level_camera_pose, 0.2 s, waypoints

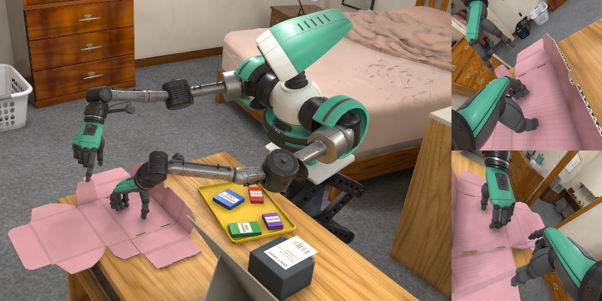R -335 817 1294, -1 100 -8, -10 -8 -99, 65, tips 17 -6 125, 16 105 124, 6 43 73, -10 39 64, -21 38 58. L -203 880 1192, -1 100 -1, 79 1 -61, 60, tips 15 -10 124, 21 -84 125, 4 -84 125, -12 -85 122, -28 -87 109. Base. Camera 1717, 3 49 87, 100 -7 0
R416704573499600492490492401065t500500500i500500500m500500500r500500500l500500500 L449720548499600499579501439060t500500500i500500500m500500500r500500500l500500500 B500500500

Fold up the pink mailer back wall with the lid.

R416705573500600492490492401071t498495498i499501500m500501501r500501501 L449725548497600502579503439045t506487500
